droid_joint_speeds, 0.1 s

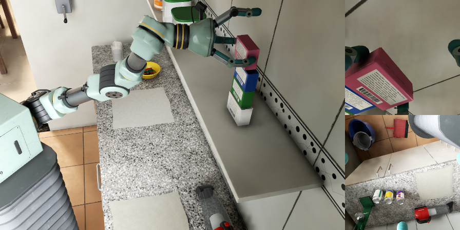R joints 160 37 -109 93 -95 150 87, 302 -217 1501, 0 0 -100, 0 100 0, 142, tips 0 -82 147, 71 41 147, -71 41 147. L joints 118 15 -42 39 27 -88 -126, 712 393 1712, 82 57 -6, 6 2 100, 103, tips 0 71 147, 48 -28 147, -46 -26 147. Torso joints 494. Camera 921 -308 2069, -39 65 -65, 85 53 3

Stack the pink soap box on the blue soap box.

[0.00, 0.00, 0.00, 0.00, 0.00, 0.00, 0.00, 0.00, 0.000, 0.000, 0.000, 0.000, 0.000, 0.000, 0.000, 0.000, 0.000, -0.12, 0.07, 0.02, 0.17, 0.01, -0.05, 0.05, 0.38, 0.000, 0.000, 0.000, 0.000, 0.000, 0.000, 0.000, 0.000, 0.000, 0.000]
